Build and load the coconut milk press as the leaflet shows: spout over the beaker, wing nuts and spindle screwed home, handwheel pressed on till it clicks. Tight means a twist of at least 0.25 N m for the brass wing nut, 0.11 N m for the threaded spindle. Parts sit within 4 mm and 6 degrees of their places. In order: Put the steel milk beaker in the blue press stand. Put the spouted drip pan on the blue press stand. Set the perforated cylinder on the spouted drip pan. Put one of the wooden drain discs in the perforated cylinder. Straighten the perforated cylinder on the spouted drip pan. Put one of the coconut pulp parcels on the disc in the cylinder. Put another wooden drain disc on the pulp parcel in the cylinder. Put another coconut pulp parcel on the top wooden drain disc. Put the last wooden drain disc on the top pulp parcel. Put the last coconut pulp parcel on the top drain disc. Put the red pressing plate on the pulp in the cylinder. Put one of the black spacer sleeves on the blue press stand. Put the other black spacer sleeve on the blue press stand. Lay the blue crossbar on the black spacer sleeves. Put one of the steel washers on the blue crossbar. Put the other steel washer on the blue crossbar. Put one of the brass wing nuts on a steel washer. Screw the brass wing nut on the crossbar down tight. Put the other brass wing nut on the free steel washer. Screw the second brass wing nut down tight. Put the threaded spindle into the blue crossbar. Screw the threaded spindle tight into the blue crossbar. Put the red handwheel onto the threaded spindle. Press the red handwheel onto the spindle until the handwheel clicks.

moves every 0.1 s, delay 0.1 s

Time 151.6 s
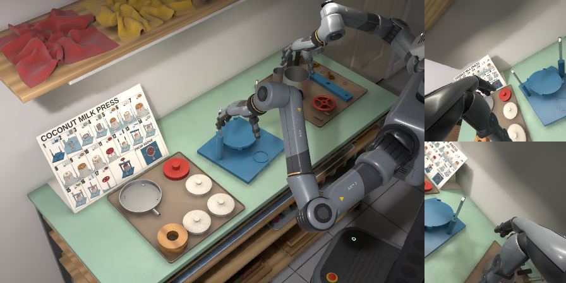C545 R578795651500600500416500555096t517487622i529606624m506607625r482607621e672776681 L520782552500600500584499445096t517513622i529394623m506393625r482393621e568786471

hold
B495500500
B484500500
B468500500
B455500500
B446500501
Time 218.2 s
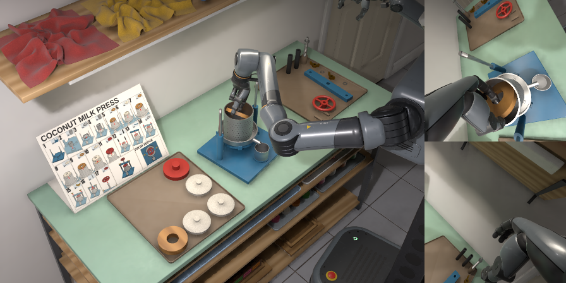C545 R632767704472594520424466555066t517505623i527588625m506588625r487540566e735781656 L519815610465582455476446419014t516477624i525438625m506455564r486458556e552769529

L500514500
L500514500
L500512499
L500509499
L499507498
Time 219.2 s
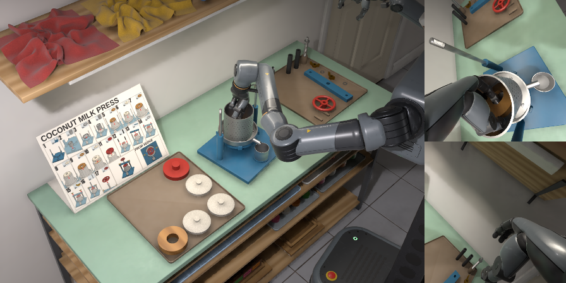C545 R632767704472594520424466555066t517505623i527588625m506588625r487540566e735781656 L519825609465583456476447419014t516477624i525438625m506455564r486458556e553773528

Lt500501500i500501500
L500501500i500499500
Lt500502500i500499500
Lt500503500i500499499
Lt500504500i500498499
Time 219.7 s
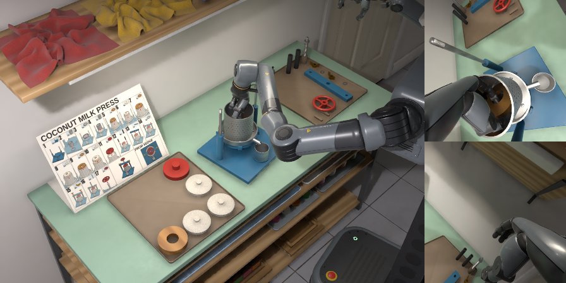C545 R632767704472594520424466555066t517505623i527588625m506588625r487540566e735781656 L519825609465583456477447419016t516477623i525435626m506455564r486458556e553773528

Lt500507500i500497499
Lt500508500i500497500
Lt500509500
Lt499510501
Lt499511501i500498500
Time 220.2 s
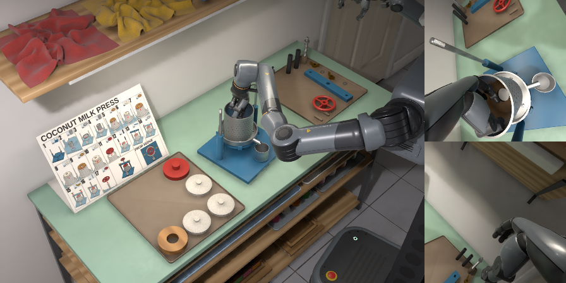C545 R632767704472594520424466555066t517505623i527588625m506588625r487540566e735781656 L519825609465583456476447419018t517478623i525431625m506455564r486458556e553773528

Lt499512501
Lt499513501
Lt499514501
hold
L500498500t499515501i500500501
L501492502t499516501
L501484502t499517501e497489503
L501475502
L503468498t499508500
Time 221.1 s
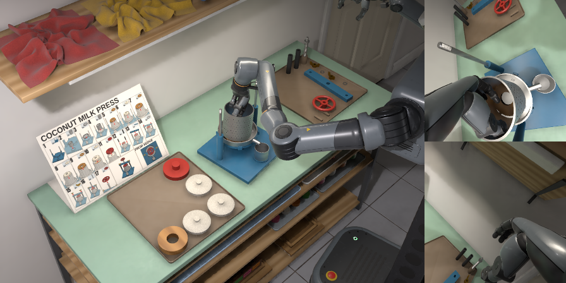C545 R632767704472594520424466555066t517505623i527588625m506588625r487540566e735780656 L519822610465583456476446419027t517487624i525432626m506455564r486458556e553771528

L506464493501498500500t500494500i500498500m500501511r500502511
L510466482504495499500t501490499i500498499
L514473467507491497500t501489499
L511481455509489497500t501498500
L500487450510488497500t501491499i499510498m500500499r500500499
